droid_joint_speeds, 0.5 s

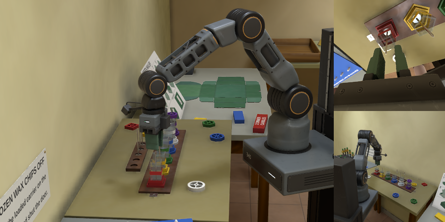R joints -6 28 94 0 58 45, 542 49 138, 1 0 -100, -63 -78 0, 22. Torso joints 496. Base. Camera 955 1569 758, -27 -91 -31, -95 30 -3

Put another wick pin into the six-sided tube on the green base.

[0.42, -0.04, -0.01, 0.01, 0.04, -0.40, 0.76, 0.000, 0.000, 0.000, 0.000]
